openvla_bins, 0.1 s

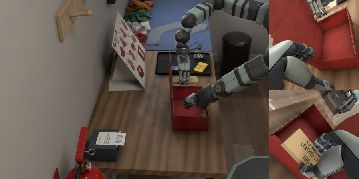R 241 -49 1784, 5 82 58, -5 58 -81, 43, tips 12 13 104, 18 69 105, 3 69 105, -11 69 102. L 254 87 1539, 16 72 68, 55 51 -66, 69, tips 12 2 105, 17 -80 106, 3 -80 105, -10 -81 102. Base. Camera 1105, -5 -82 -57

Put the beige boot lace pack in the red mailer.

127 140 116 128 128 127 90 128 128 128 128 128 128 128 128 128 128 128 128 128 128 128 128 128 128 220 128 128 128 128 128 128 128 128 128 128 128 128 128 128 128
